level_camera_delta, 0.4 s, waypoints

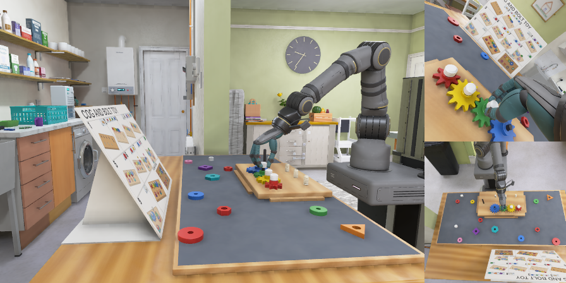R 159 192 845, -2 100 -5, -100 -3 -9, 13, tips 12 26 105, 18 50 105, 3 53 105. Base. Camera 265, 0 14 99, 100 -1 0

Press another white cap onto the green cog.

R500507500500500501488t501509498i500496499m500496499 B500500500
